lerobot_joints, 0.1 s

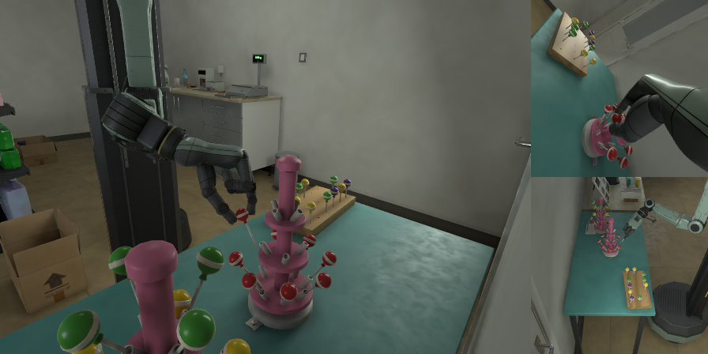R joints 18 -3 104 56 -80 -102, 538 49 153, 50 16 -85, 18 94 29, 11, tips 20 34 149, 22 73 150, 8 54 76, -14 52 67. Torso joints 794. Base. Camera 993 -219 418, -77 54 -35, 57 82 3
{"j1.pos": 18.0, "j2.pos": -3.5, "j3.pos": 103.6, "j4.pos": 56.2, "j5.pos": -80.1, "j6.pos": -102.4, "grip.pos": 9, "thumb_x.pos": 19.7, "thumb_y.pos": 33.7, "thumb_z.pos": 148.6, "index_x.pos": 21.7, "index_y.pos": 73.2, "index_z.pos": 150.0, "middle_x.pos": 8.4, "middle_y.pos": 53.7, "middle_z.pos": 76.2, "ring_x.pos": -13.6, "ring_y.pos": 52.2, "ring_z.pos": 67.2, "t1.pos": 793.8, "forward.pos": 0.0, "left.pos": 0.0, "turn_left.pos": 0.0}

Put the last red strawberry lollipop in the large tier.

{"j1.pos": 18.3, "j2.pos": -3.0, "j3.pos": 102.1, "j4.pos": 56.4, "j5.pos": -79.8, "j6.pos": -104.0, "grip.pos": 0, "thumb_x.pos": 20.7, "thumb_y.pos": 44.3, "thumb_z.pos": 145.6, "index_x.pos": 22.3, "index_y.pos": 64.0, "index_z.pos": 147.1, "middle_x.pos": 8.4, "middle_y.pos": 53.7, "middle_z.pos": 76.1, "ring_x.pos": -13.6, "ring_y.pos": 52.3, "ring_z.pos": 67.3, "t1.pos": 793.8, "forward.pos": 0.0, "left.pos": 0.0, "turn_left.pos": 0.0}
